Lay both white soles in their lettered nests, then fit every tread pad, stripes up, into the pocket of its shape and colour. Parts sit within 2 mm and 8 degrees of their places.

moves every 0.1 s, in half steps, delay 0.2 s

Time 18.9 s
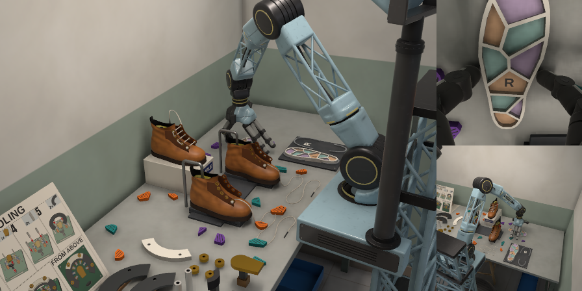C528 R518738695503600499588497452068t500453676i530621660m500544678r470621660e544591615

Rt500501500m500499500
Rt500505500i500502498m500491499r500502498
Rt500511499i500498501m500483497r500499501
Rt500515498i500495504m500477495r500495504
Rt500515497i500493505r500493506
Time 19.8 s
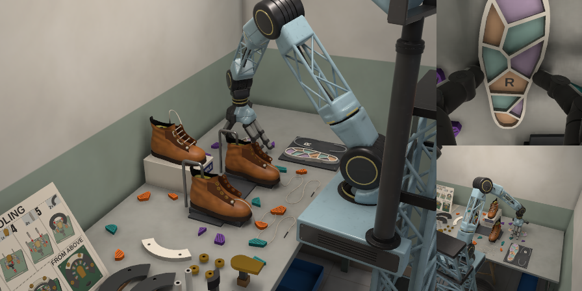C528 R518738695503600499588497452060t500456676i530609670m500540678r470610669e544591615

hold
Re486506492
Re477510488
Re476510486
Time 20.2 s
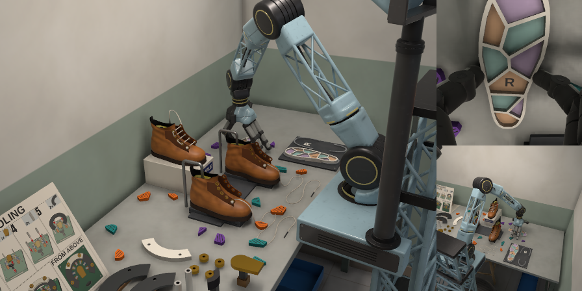C528 R519738695503600499588497452060t500456676i530603674m500540678r470608670e543591614

R504496500500498500500
R513488499500492500500
R537474500500478500500
R571464500500458500500e551466493
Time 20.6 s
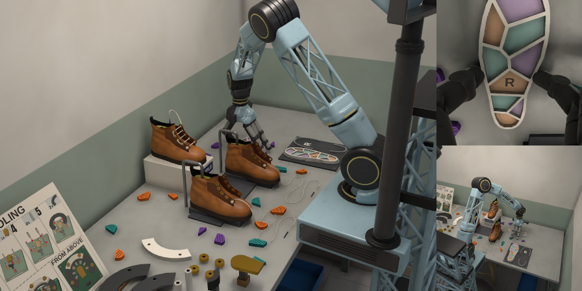C528 R519737695503600499589497454060t500456676i530602674m500540678r470608670e541592612

R603460500500442500500e567458493
R622466501499430498500
R629474502499426498500
R626488501500426500500
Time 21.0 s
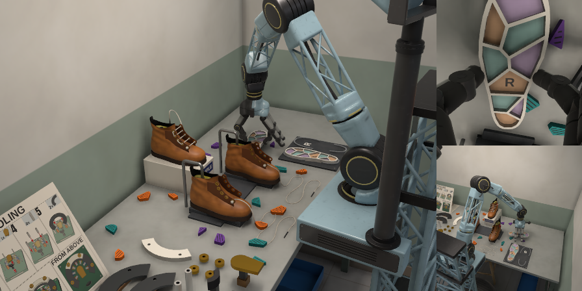C528 R539729695503600500600497492060t500456676i530602674m500540678r470608670e555583611

R623494498500428500500
R618498499499430498500
R615500501499434498500
R610502501499436498500
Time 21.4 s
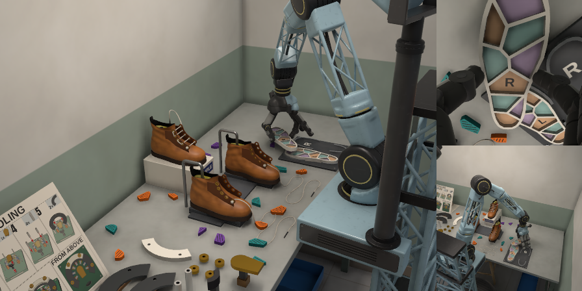C528 R565728695502600501590498544060t500456676i530602674m500540678r470608670e573577613

R607506500499438498500
R600510499500440500500
R583514502500450500500
R562516500502464499500e510504515
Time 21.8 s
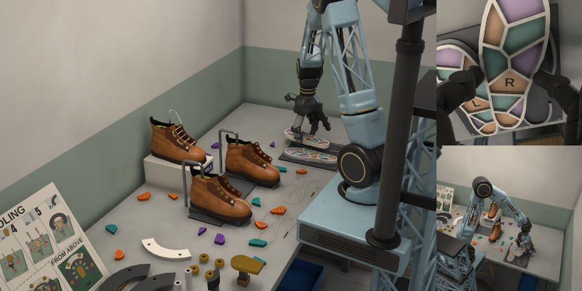C528 R587729695501600502561498579060t500456676i530602674m500540678r470608670e585575616

R534516499501480497500e490506510
R511512499e484506509
Re490504503
hold
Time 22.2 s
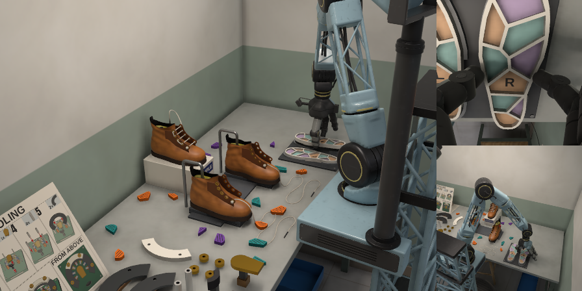C528 R595732695501600502546497589060t500456676i530602674m500540678r470608670e586575618

R500498500
hold
hold
R500502500
R501506502501500502500
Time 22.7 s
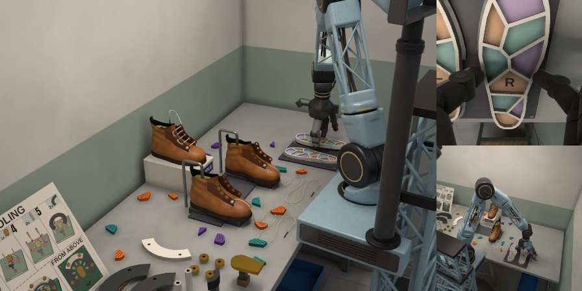C528 R596732695502600502547497588060t500456676i530602674m500540678r470608670e586576618

R501508502
R500508500
R500508500
R500508500
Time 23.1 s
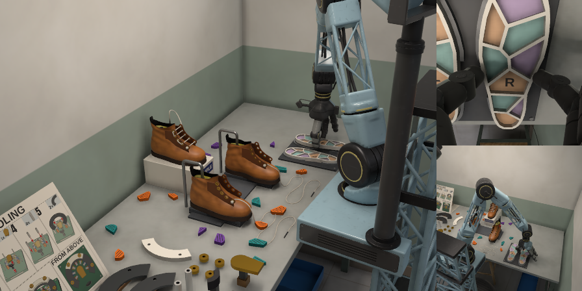C528 R596734695501600503547497588060t500456676i530602674m500540678r470608670e586576619

R500506500
R499506498
hold
hold
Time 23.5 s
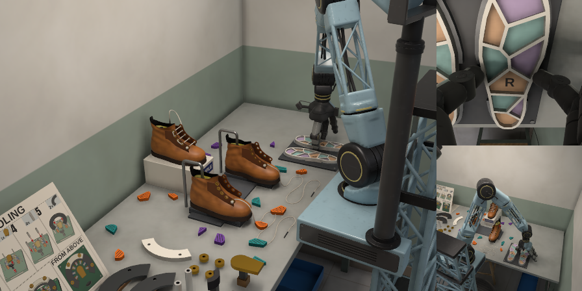C528 R595735695501600503547497588060t500456676i530602674m500540678r470608670e585577621

hold
R500500500t500511498i500504498m500483496
Rt500503500i500501499m500495500
Rt500499500i500499500m500501500
Ri500499501
